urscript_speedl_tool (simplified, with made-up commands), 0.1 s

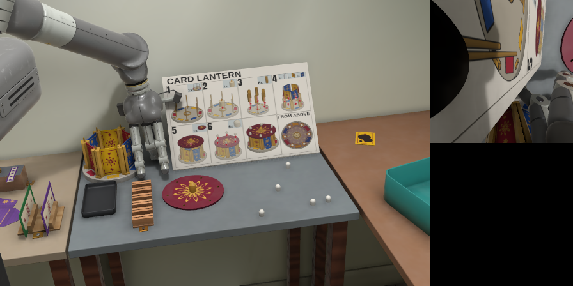R -199 664 1253, 13 99 4, 4 4 -100, 6, tips 0 -12 175, 30 115 165, 0 17 177, -30 115 165. Camera 688, -3 46 89, 100 6 0

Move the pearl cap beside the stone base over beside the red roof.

speedl(in_tool([0.003, 0.010, -0.033, 0.00, 0.00, 0.00]), a=5)
rq_move(255)
set_thumb([0.000, 0.000, 0.000])
set_index([0.000, 0.000, 0.000])
set_middle([0.000, 0.000, 0.000])
set_ring([0.000, 0.000, 0.000])
